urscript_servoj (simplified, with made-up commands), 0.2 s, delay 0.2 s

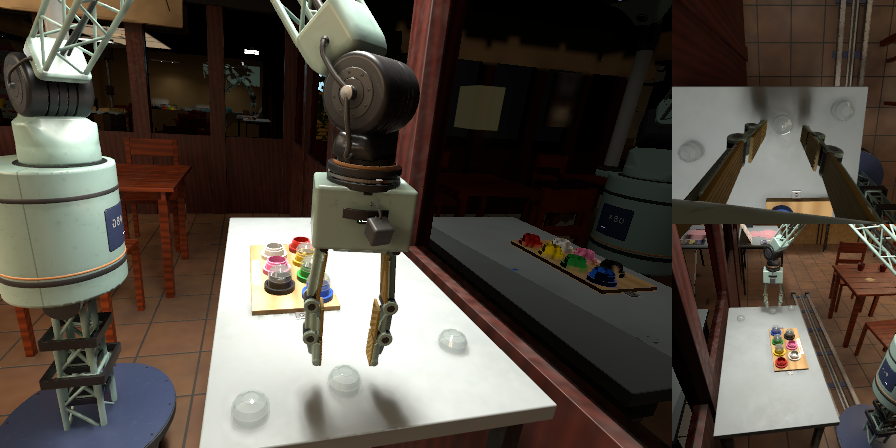R joints 48 53 87 1 41 50, 620 -651 59, -1 2 -100, -99 14 1, 68. Torso joints 220. Base. Camera 482 -1079 385, 24 92 -31, 97 -23 7
servoj([0.8367, 0.9298, 1.5127, 0.0109, 0.7191, 0.8706])
rq_move(157)
set_torso([0.220])
set_base([0.000, 0.000, 0.0000])

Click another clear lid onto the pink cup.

servoj([0.8358, 0.9348, 1.5246, -0.0002, 0.6809, 0.8806])
set_base([0.000, 0.000, 0.0001])
